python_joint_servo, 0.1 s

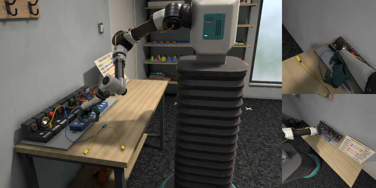R joints -46 62 105 -2 -55 119, 257 -563 810, 11 -5 -99, 38 -92 9, 11, tips 17 29 106, 18 65 108, 7 43 74, -10 40 66, -22 40 60. Torso joints 396. Base. Camera 1144 -62 1307, -91 -24 -34, -24 97 -3
arm.servo_j([-0.807, 1.089, 1.825, -0.040, -0.968, 2.077])
arm.gripper.move(0.011)
arm.move_thumb(0.017, 0.029, 0.106)
arm.move_index(0.018, 0.065, 0.108)
arm.move_middle(0.007, 0.043, 0.074)
arm.move_ring(-0.010, 0.040, 0.066)
arm.move_little(-0.022, 0.040, 0.060)
torso.move(0.396)
base.move(0.000, 0.000, 0.000)

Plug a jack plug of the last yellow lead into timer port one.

arm.servo_j([-0.853, 1.088, 1.777, -0.136, -0.806, 2.306])
arm.move_thumb(0.017, 0.028, 0.106)
arm.move_ring(-0.010, 0.041, 0.066)
arm.move_little(-0.022, 0.040, 0.059)
